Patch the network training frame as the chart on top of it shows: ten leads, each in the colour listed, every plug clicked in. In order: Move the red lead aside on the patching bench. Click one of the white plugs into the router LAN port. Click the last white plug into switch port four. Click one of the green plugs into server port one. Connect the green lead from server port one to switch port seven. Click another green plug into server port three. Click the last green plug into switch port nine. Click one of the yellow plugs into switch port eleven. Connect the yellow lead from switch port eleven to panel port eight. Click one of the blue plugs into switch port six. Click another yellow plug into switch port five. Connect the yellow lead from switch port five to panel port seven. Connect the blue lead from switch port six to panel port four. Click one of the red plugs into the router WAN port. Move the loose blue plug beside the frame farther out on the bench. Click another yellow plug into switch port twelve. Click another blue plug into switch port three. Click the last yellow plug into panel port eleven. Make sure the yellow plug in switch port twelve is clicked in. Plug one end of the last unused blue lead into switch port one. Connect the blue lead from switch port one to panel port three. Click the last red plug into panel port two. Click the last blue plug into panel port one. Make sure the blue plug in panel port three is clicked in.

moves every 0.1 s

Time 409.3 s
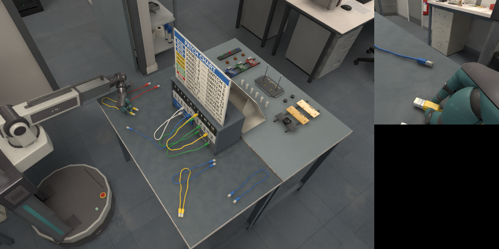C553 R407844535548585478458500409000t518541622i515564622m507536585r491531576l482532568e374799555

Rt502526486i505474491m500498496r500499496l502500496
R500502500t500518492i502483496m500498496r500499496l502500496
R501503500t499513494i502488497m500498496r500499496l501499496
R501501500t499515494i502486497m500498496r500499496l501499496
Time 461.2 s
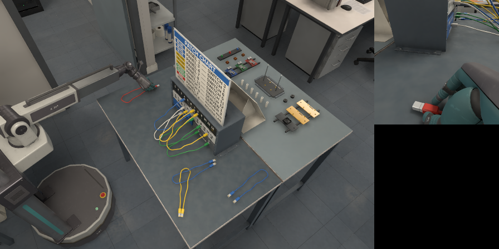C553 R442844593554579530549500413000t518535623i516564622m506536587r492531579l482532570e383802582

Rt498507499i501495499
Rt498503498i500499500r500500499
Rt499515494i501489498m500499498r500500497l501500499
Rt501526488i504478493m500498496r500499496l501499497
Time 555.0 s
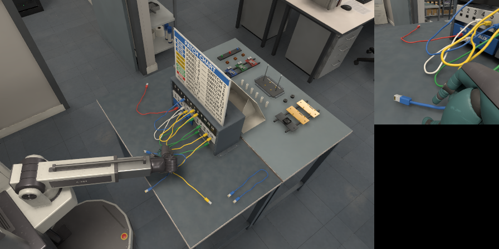C553 R457832447447583517530500595009t516527622i515567623m507536587r491531579l482533571e455789406

B503511500
hold
hold
hold
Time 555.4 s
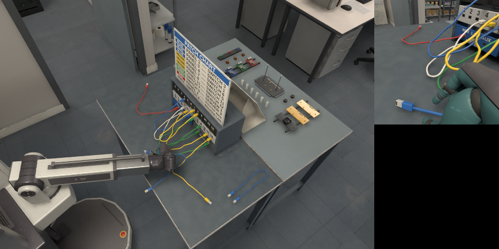C553 R456832449447583517530500595009t516527622i515567623m507536587r491531579l482533571e453789409

hold
R490505506499502497500
R481510512497504494500
R477512514497505492500
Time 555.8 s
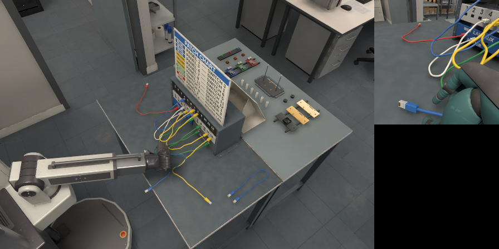C553 R452835451451586517533500595009t516527622i515567623m507536587r491531579l482533571e446789411

R477513513497505492500
R481517510498504494500
R488519507499503496500
R494514504
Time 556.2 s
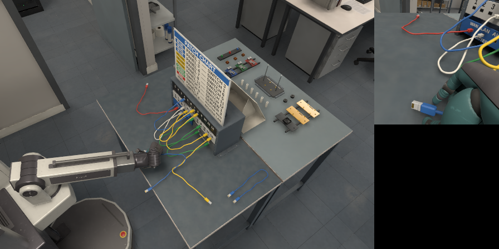C553 R444842455460590517538500592009t516527622i515567623m507536587r491531579l482533571e433793414

R499508502
hold
hold
hold
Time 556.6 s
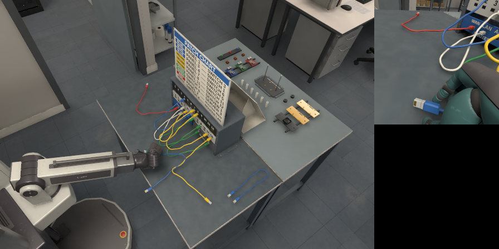C553 R444844456461590517539500592009t516527622i515567623m507536587r491531579l482533571e433795414

hold
Rt499502500i500497500
Rt500505500i501494499
hold
Rt499506500
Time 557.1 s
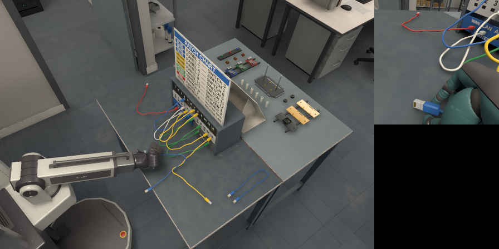C553 R444844456461590517539500592002t516531622i516561622m507536587r491531579l482533571e433794414

Rt499505500i499502501
Rt499505500
Rt500506499
Rt500506499i501497499
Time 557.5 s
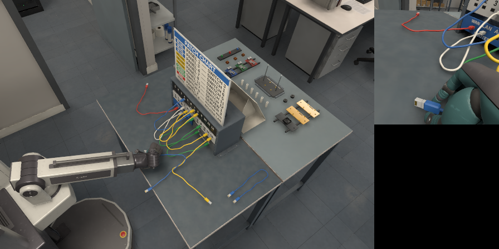C553 R444844456461590517539500592000t515536622i515564622m507536587r491531579l482533571e433794414

Rt500506499i501495499
Rt500502500i500501500
Rt501510496i501494499m500500498r500500498l501500499
Rt503521490i503482495m500498496r501499496l501499496
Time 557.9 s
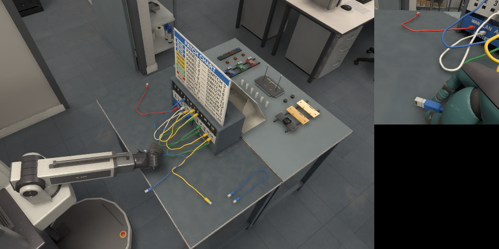C553 R444844456461590517539500592000t516539622i516563622m507536587r491531578l482533570e433794414

R500500500t504529483i505472489m500498496l502499496
R500496500t502521490i503480494m500498496r500499496l502499496
R501491501t501512495i501489497m500498496r500499496l502500496
R501483501m500498496r500499496l501499496
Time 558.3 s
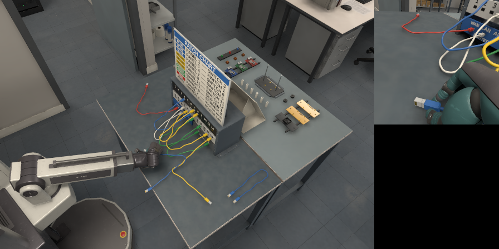C553 R444842456461590517539500592000t516540621i517562622m506535584r492530574l483531565e432793414

R501478500t501514495i501487497m500498496r500499496l501499496
R500480500m500498496r500499496l500499496
R500484501m500499496r500499496
R501491501500500500500t501516494i502487497m501499496r500499496l500500497
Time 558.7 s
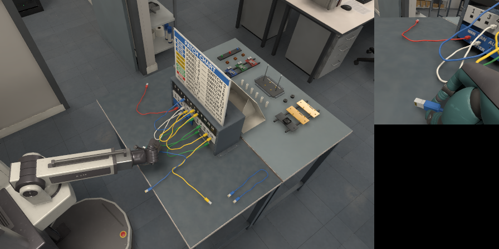C553 R444833456461590517539500592000t516539622i516560622m506534580r492529569l483530559e432786414

Rm501499496r500499496
Rm500499496r500500496l500501498
hold
Rm500499496r500500497
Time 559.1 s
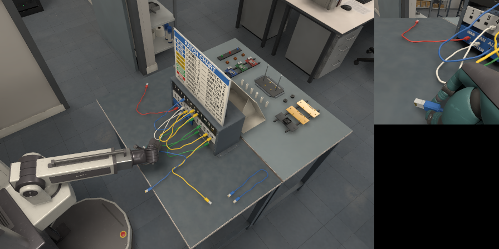C553 R444832456461590517539500592000t515539622i516560622m506533576r492528565l483531557e432785414

Rt502517493m500499496r500501497
R503494498500502501500
R507482494502505503500m500499496
R511470490504507505500
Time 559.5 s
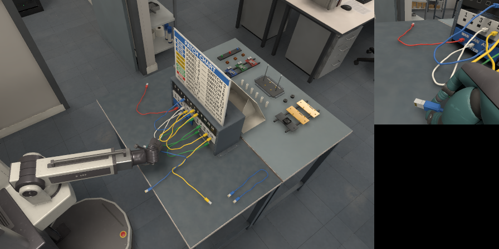C553 R446827454459589521543499590000t515539622i516560622m506532572r492529564l483531556e433783412

R514463488504509506500t502519492i502485495m501500497
R515460486504510507500t503522490i503482494l501500501
R516458486505510507500t503525489i504478493
R516458486505510507500t504527487i505475491m500500499
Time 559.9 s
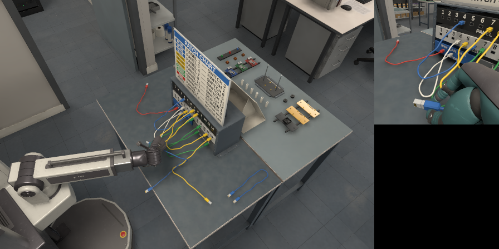C553 R452809448455583533556498583000t514541622i519561622m507533571r492529564l483531556e436771404

R515459487505510508500t504529485i503471489
R515459487505510508500t507532482i503470487
R516458486506510507500
R515459486506510507500t508533481
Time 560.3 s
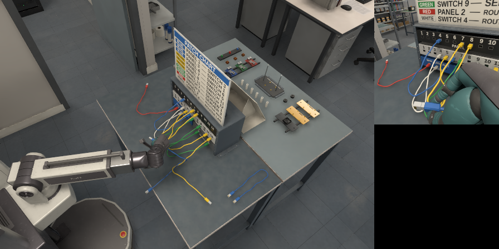C553 R457792443452576545567498574000t513540622i517560622m507533571r492529564l483531556e440759396

R515459487505510507500
R515458488505510505500
R514458489505509504500
R514458489505509503500
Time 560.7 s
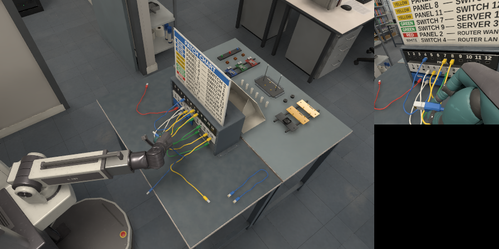C553 R464773437454568557577499563000t513540622i517560622m507533571r492529564l483531556e442747389

R514457489504509503500
R514457489504510503500t509533482i505471488
R514457489505510502500
R513458490505509502500
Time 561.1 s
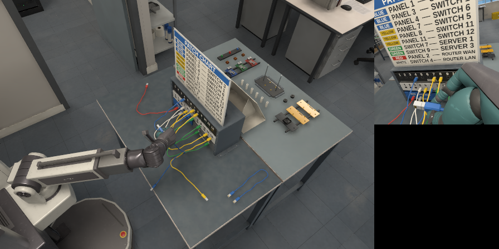C553 R470752432462562569587498550000t513540622i516560622m507533571r492529564l483531556e443734383

R513458490505509502500
R513458490504509502500
R514458489504510502500t509533481
R514457489505510502500
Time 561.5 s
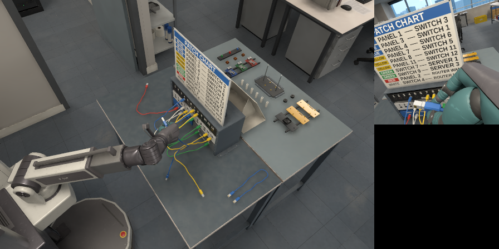C553 R477732427470556577593498537000t513540622i516560622m507533571r492529564l483531556e444720378

R513457490505509502500
R513458490505509502500
R513458490505510502500
R512460491504509502500t510533481
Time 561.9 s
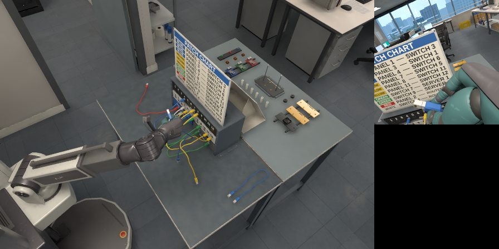C553 R482714422480550584597499523000t513540622i516560622m507533570r492529564l483531556e444706374

R510465493503507502500
R507476495503505501500
R503489498502503500500
hold
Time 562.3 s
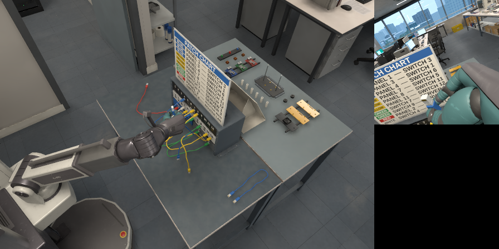C553 R485705420485547587598500517000t515542622i516560622m507533571r492529564l483531556e445698373

hold
hold
hold
R500499501t506527484
